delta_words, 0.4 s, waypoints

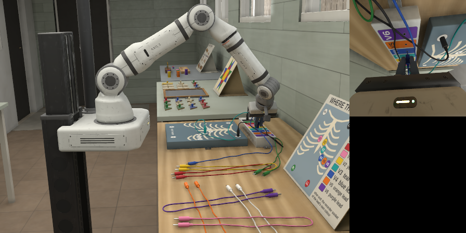R 347 429 1628, -3 78 62, -100 0 -5, 11. Base. Camera 1312, -1 23 97, 100 3 0

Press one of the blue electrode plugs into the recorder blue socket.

R down 9 close 10
